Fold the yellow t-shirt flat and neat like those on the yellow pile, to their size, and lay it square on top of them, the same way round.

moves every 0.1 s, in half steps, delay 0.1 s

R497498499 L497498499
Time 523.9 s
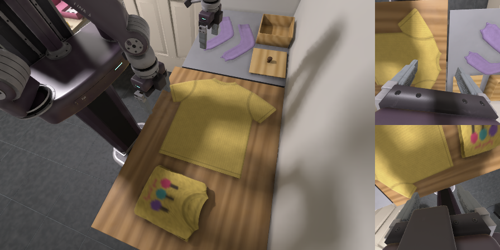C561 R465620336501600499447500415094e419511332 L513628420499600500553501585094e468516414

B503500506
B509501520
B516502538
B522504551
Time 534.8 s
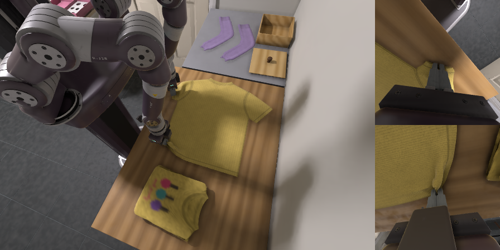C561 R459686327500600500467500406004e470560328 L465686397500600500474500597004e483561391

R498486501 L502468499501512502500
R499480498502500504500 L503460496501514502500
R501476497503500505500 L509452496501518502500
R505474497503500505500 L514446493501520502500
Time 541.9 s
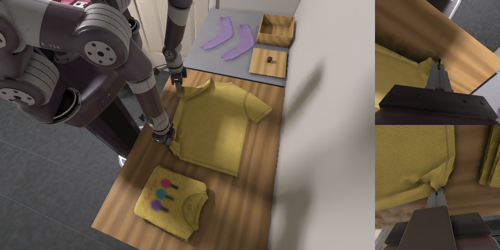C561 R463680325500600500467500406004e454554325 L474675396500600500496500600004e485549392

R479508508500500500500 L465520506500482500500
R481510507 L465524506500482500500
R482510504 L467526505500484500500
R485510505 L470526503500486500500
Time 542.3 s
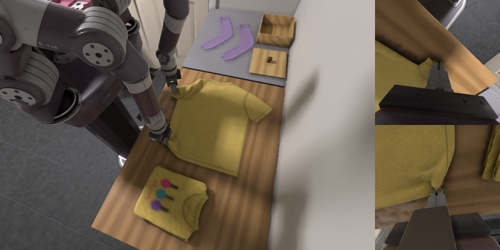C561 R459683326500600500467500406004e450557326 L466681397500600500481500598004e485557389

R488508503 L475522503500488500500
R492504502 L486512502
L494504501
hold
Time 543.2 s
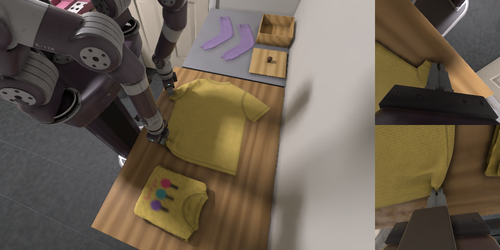C561 R457684327500600500467500406014e449558326 L462685397500600500475500597017e484561387

R493500486500500500518 L497498499499500498519
R493500486 L497496499
R493496486500500500497 L498494501
R496482491499492498500 L498482501500506500500
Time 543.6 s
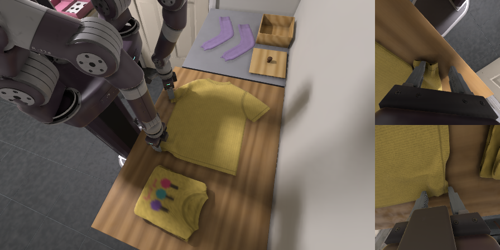C561 R456685323499600500467500406052e448559323 L462684397501600500475500597058e484561388

R496468497499484498500 L498468501500514500497
R497464499500480500500 L498466501500520500500
R498470501500478500500 L498472501500524500500
R500476500500474500500 L498478501500526500500
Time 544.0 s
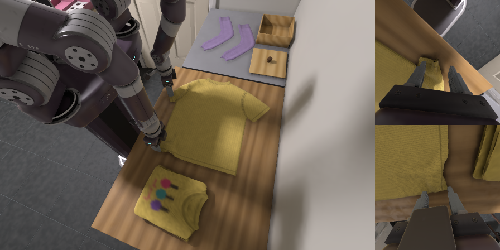C561 R455680322500600500476500403049e446553322 L462679397501600500483500599055e483556388

R500480500500470500497 L500482500500528500495
R499482498500468500500 L504482500500530500500
R499484498500468500500 L504484503500530500500
R497486499500468500500 L506486504500530500500
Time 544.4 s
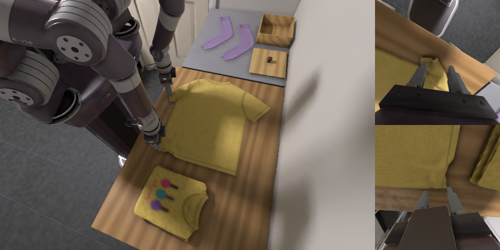C561 R456675322500600500498500400046e446549322 L463675397501600499505501600050e483551389

R499488498500468500500 L508488503503532501496
R498490496500470500500 L510490502502530499500
R500492496500470500497 L510492502500528500497
R501494497500472500500 L511492504500526500500
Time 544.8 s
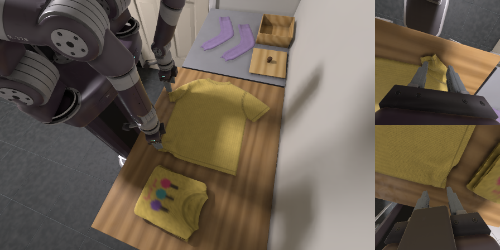C561 R456673322500600500521500402046e446546322 L465672398500600500527500596046e483548391

R499494498500476500500 L511494504502526499500
R498496496500480500500 L508498503502522499500
R498498496500482500500 L508498503500516500500
L505498502500508500500
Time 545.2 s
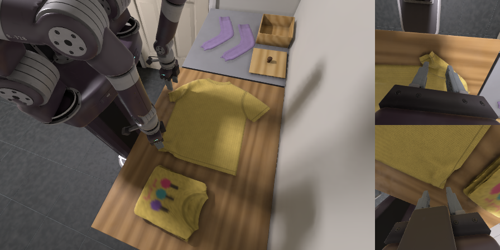C561 R456672321500600500541500409043e447545321 L467672399500600500546500589043e484546394

R500498500500496500500
hold
hold
hold
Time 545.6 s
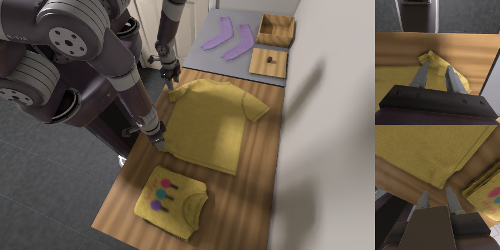C561 R456672321500600500544500410043e447545321 L468672399500600500548500588043e484546394

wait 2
R496500500
R494500501501498502500
R495500503501494502500
R493500503502492504500
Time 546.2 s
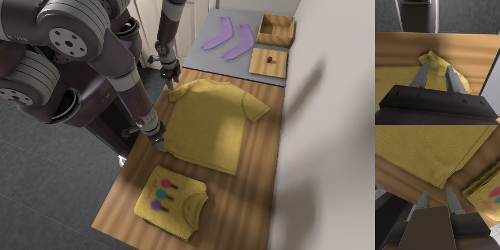C561 R456672321499600501545501411043e447545321 L468672399500600500548500588043e484546394

R491500504502490504500
R491500504504486503500e510500498
R492500506504484505500e512502497
R492502506506484504500
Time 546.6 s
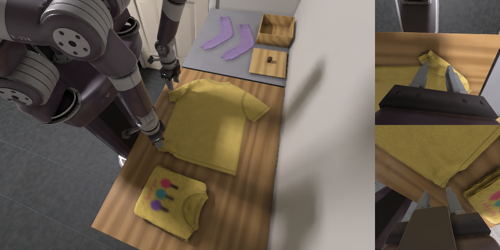C561 R454672322496600503554504416043e449546321 L468671399500600500548500588043e484546394

R493502508506482504500
R492502511507480501500
R496502511506480499500
R500502509506480499500
